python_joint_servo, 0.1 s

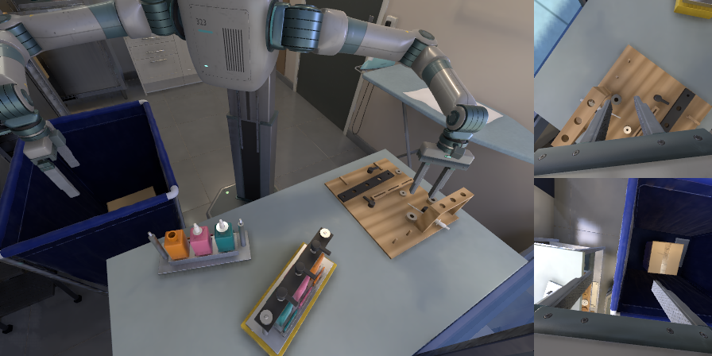R joints 83 57 -92 108 -96 84 -84, 565 -339 230, 0 0 -100, -70 -71 0, 128. L joints 108 126 -116 106 80 -70 -18, 219 731 167, 20 0 -98, -1 -100 0, 48. Torso joints 867. Base. Camera 865 381 789, -64 -20 -74, -30 95 1
right.servo_j([1.452, 0.994, -1.608, 1.884, -1.676, 1.462, -1.463])
right.gripper.move(0.128)
left.servo_j([1.877, 2.195, -2.031, 1.843, 1.404, -1.228, -0.315])
left.gripper.move(0.048)
torso.move(0.867)
base.move(0.000, 0.000, 0.000)

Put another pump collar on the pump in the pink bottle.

right.servo_j([1.452, 0.993, -1.609, 1.882, -1.676, 1.461, -1.464])
left.servo_j([1.922, 2.221, -2.128, 1.744, 1.364, -1.143, -0.272])
